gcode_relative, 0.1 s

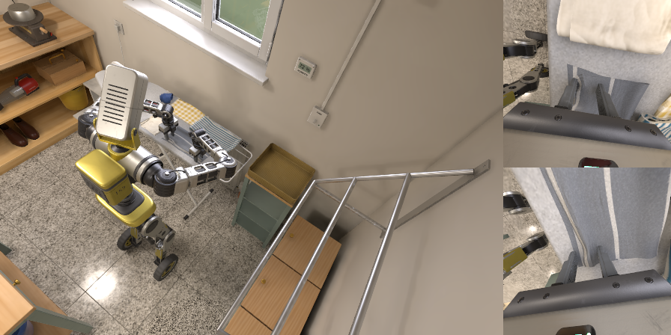R 427 -77 893, 1 0 -100, 100 -4 1, 36. L 437 162 894, 1 0 -100, 100 -4 1, 36. Base. Camera -326 -696 2195, 56 21 -80, 56 -81 18

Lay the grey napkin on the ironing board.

T1 G91 G1 X1.0 Y-0.2 Z5.2 A0.0 B0.0 C0.0 S36.2
T2 G91 G1 X1.1 Y0.0 Z5.3
